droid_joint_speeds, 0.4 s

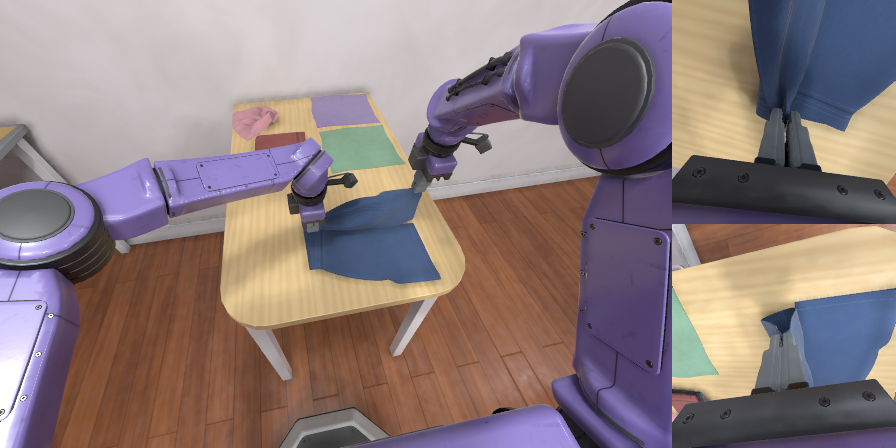R joints 148 -3 -10 93 28 -54 -92, 575 -292 942, 17 1 -99, -99 -2 -17, 2. L joints 105 6 68 75 76 85 -47, 560 -32 871, 17 0 -99, -99 -1 -17, 8. Torso joints 671. Base. Head -10 50. Camera 132 -14 1382, 63 -11 -77, -18 -98 0

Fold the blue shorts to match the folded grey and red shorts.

[-0.05, 0.00, 0.00, -0.06, 0.00, -0.02, 0.01, 0.98, -0.02, -0.02, -0.01, -0.06, 0.01, 0.00, -0.04, 0.92, 0.000, 0.000, 0.000, -0.001, 0.00, 0.00]
